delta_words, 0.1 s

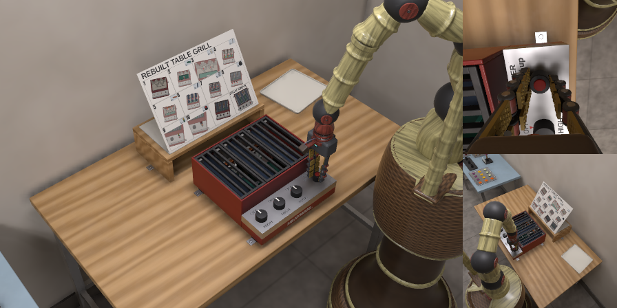R 288 1396 1319, 1 100 0, 62 -1 -78, 28. Base. Camera 1503, 0 70 71, 100 0 0

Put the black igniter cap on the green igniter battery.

R right 0 tipaway 1 cw 19 close 8 B500500500
